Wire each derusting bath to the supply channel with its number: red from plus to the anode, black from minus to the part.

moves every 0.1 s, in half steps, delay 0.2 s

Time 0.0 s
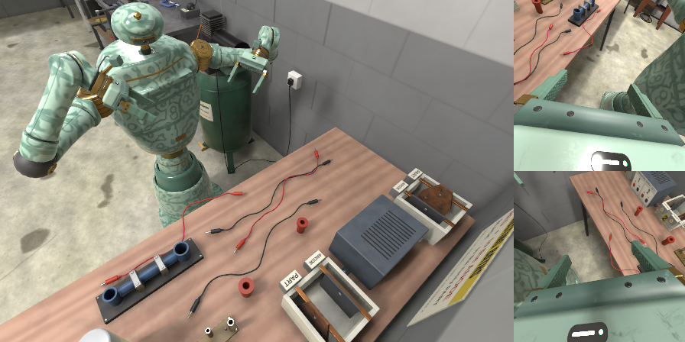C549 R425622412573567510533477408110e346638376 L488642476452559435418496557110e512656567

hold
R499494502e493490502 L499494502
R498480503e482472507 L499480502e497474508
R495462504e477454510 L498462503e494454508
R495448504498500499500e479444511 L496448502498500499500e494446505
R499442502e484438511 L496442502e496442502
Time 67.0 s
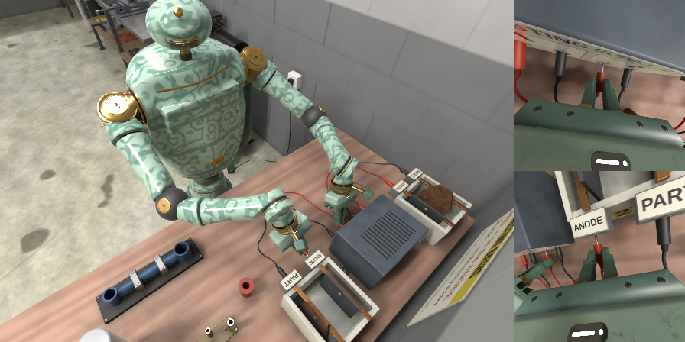C549 R537691333542589486424527442013e444656353 L574703362506591459423479440013e558662455

R507500488 L523498473494498495500
L523498473494498495500
L526498472492498494500
L525498474
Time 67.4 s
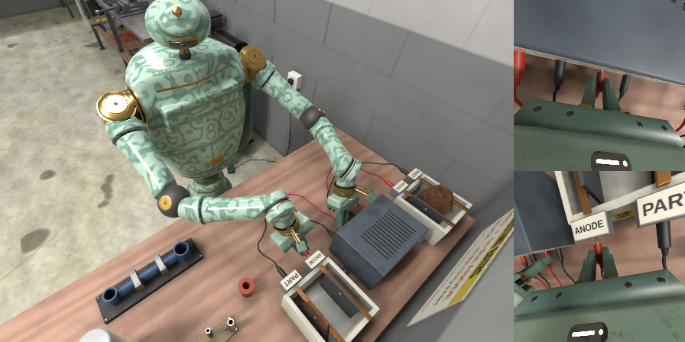C549 R537691332542590486424527441013e445655353 L575703361506591459423479440013e557661452

R506500489 L520498480494498495500
R512498481497502498500 L512498487497498498500
R517498471494502495500 L504498495500500500500
R519498465 L502498497
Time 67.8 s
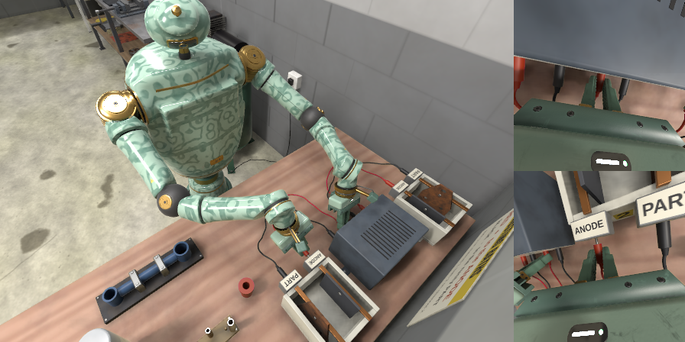C549 R538691332542589486424527442013e445655353 L576703360506591459423479440013e556660451

R519496465492504494500
hold
hold
R507498480495502496500
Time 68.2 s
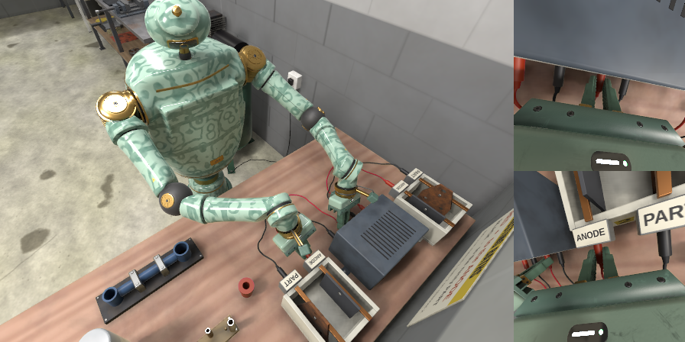C549 R539691330543589486424527441013e447653354 L576703360507591459423479440013e557660451

R502498491498502499500
R500498493
R502498494
R502498494500500500500
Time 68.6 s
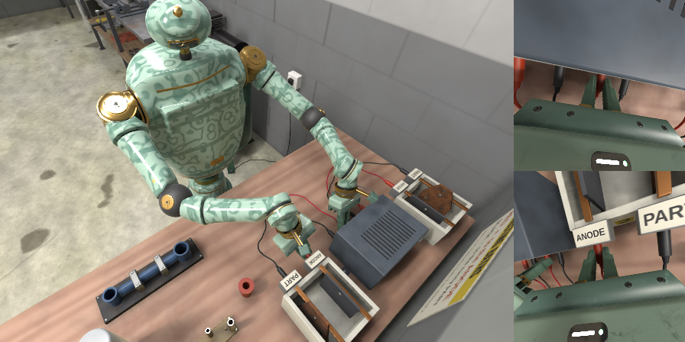C549 R539691330543589486424527441013e446654353 L576703360506591459423479440013e557660452

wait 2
R500498497 L501500498
R498500499501502498517 L499500502500500500517
hold
R498500499500500500500 L500500500
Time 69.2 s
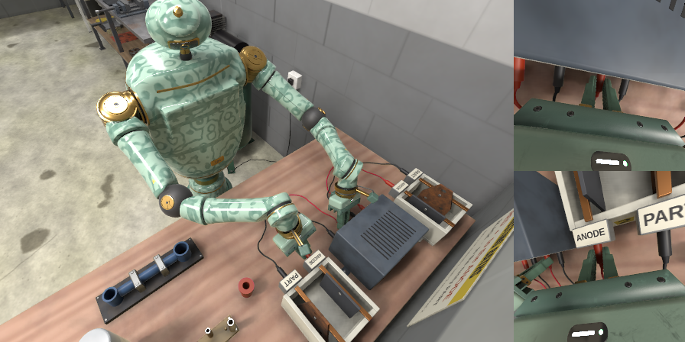C549 R539691330543589486424527442025e446654353 L576703360506591459423478440028e557660452

L500498500
R499494502 L499494502
R490480503 L498480509
R482462507 L497464518
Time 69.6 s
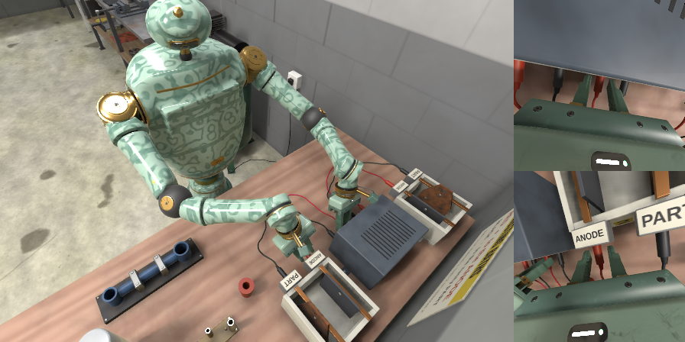C549 R539691330543589486423527442030e446654353 L576703359506591459423479440030e557660452

R471446515 L491446531
R462434524 L486432542
R454428531 L480426550
R452426537 L474424553500500500500
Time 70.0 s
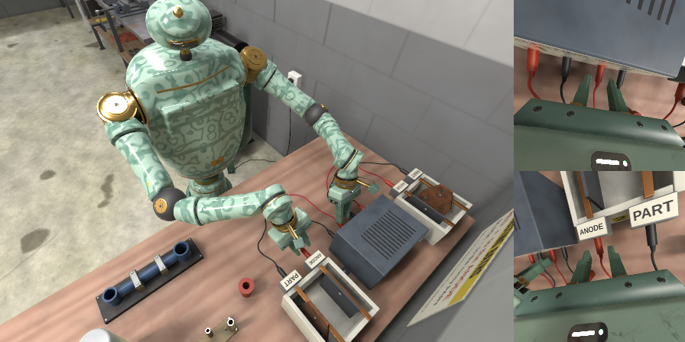C549 R533681333543589486424528442030e441653349 L574692365506591459423479440030e561658458

R455432536 L476432552
R461444531 L479444544e515480529
R471458521e488486489 L486458532
R481470515 L490470523
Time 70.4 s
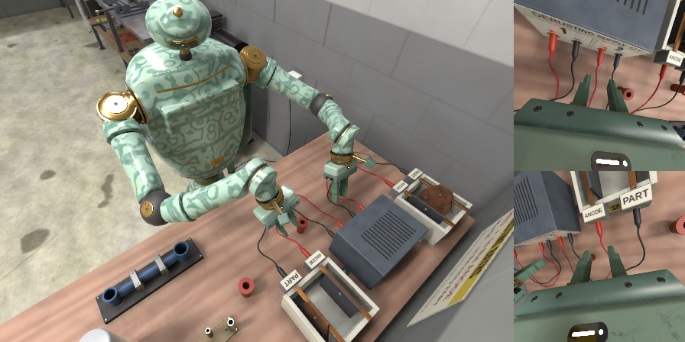C549 R525668339543589486424528442030e437651345 L570679375507591459423479440030e565653465

R486480512 L492480517
R490486507 L494486511
R494490505500500500500 L497490508
R496492505 L496492505
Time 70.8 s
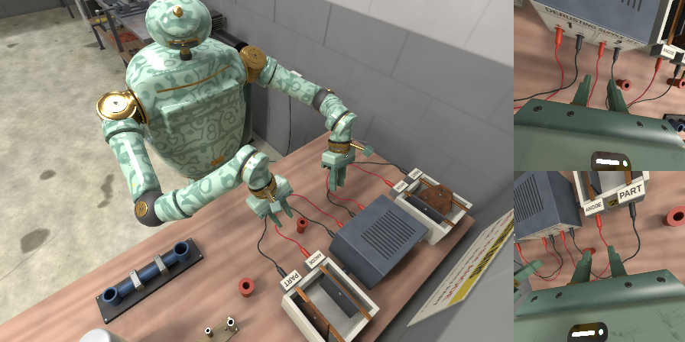C549 R521662342543589486423527442030e435648343 L568673379507591459423479440030e567651468

hold
hold
hold
hold
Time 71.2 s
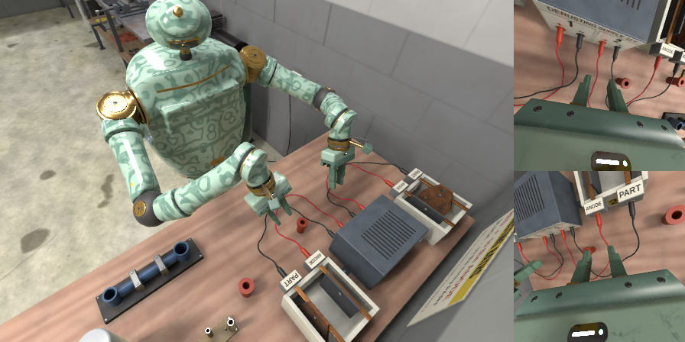C549 R520661343543589486423528442030e434647342 L567672380506591459423478440030e568650469

hold
hold
hold
hold
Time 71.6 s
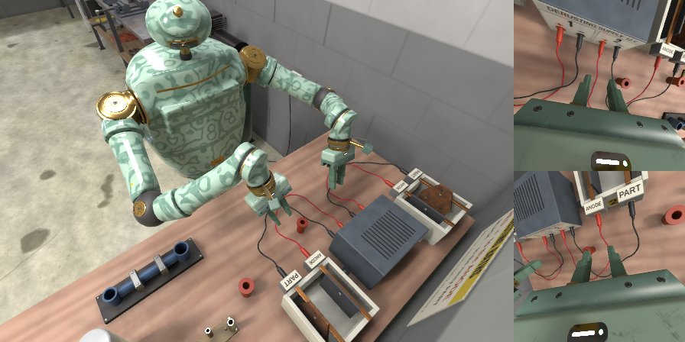C549 R520661343543589486424528442030e434647342 L567672380506591459423478440030e568650469

hold
hold
hold
hold
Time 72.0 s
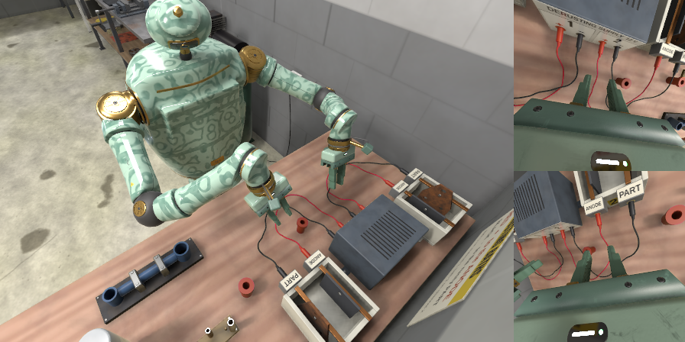C549 R520661343543589486424528442030e434647342 L567672380506591459423478440030e568650469

done
